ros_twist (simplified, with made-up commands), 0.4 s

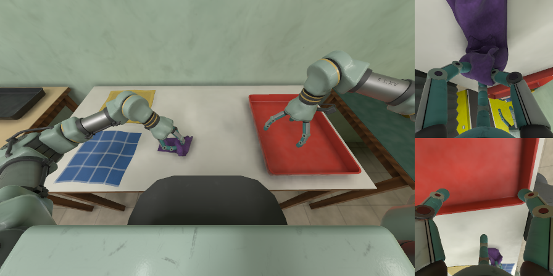R 443 -311 159, 0 0 -100, -79 62 0, 133, tips 0 -75 147, 64 37 147, -65 37 146. L 435 118 86, 2 -50 -87, 99 11 -4, 20, tips 0 11 147, 29 -17 145, -6 -6 148. Base. Head 0 54. Camera 98 0 587, 58 0 -82, 0 -100 0

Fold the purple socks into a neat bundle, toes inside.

right_twist: {linear: {x: 0.000, y: 0.001, z: 0.000}, angular: {x: 0.00, y: 0.00, z: 0.00}}
right_gripper: {position: 0.133}
right_thumb: {thumb_x: 0.000, thumb_y: 0.000, thumb_z: 0.000}
right_index: {index_x: 0.000, index_y: 0.000, index_z: 0.000}
right_middle: {middle_x: 0.000, middle_y: 0.000, middle_z: 0.000}
left_twist: {linear: {x: 0.003, y: 0.118, z: -0.069}, angular: {x: -0.75, y: -0.04, z: 0.00}}
left_gripper: {position: 0.001}
left_thumb: {thumb_x: 0.000, thumb_y: -0.003, thumb_z: -0.002}
left_index: {index_x: -0.003, index_y: 0.002, index_z: -0.001}
left_middle: {middle_x: 0.004, middle_y: 0.001, middle_z: -0.003}
cmd_vel: {linear: {x: 0.000, y: 0.000}, angular: {z: 0.000}}
head: {pan: 0.00, tilt: 0.00}
